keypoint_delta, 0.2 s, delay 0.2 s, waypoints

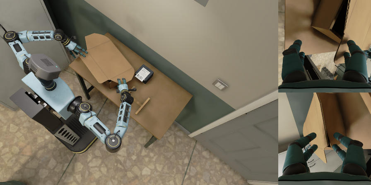R -8 1306 613, -21 56 80, 5 83 -56, 42, tips 19 -28 131, 19 30 131, -19 30 132, -19 -28 131. L -346 1352 874, 58 79 -21, 74 -62 -27, 112, tips 19 65 132, 19 -66 131, -19 -66 131, -19 64 132. Base. Camera 1486, 9 92 38, 99 -10 0

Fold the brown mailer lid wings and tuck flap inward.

R527538562622551463592509480t500510497i500485496m500485496r500514496 L529437503495502501502496499t500501500i500500500m500499500r500501500 B500501500
